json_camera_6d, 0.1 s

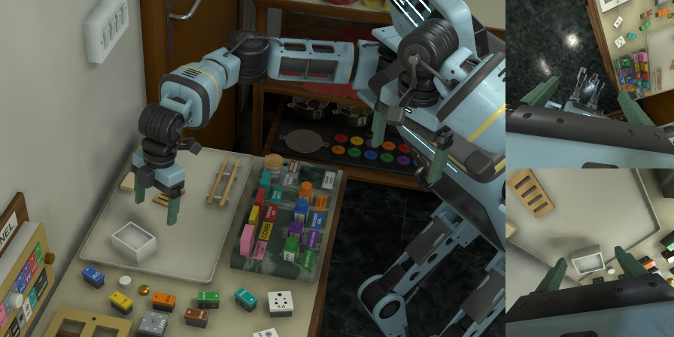R -206 84 1689, -12 83 55, 74 44 -50, 89. L 252 -20 1309, -3 76 65, -68 -49 55, 110. Base. Camera 1255, 3 -76 -64
{"right": {"position": [-0.206, 0.084, 1.689], "rotation": [0.658, -0.345, 0.669, 0.743, 0.441, -0.504], "gripper": 0.089}, "left": {"position": [0.252, -0.020, 1.309], "rotation": [-0.734, 0.420, -0.534, -0.678, -0.492, 0.545], "gripper": 0.110}, "base": [0.000, 0.000, 0.000]}

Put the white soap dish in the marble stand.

{"right": {"position": [-0.240, 0.107, 1.678], "rotation": [0.623, -0.334, 0.707, 0.769, 0.428, -0.475], "gripper": 0.089}, "left": {"position": [0.252, -0.020, 1.309], "rotation": [-0.734, 0.421, -0.533, -0.678, -0.493, 0.545], "gripper": 0.110}, "base": [0.000, 0.000, 0.000]}
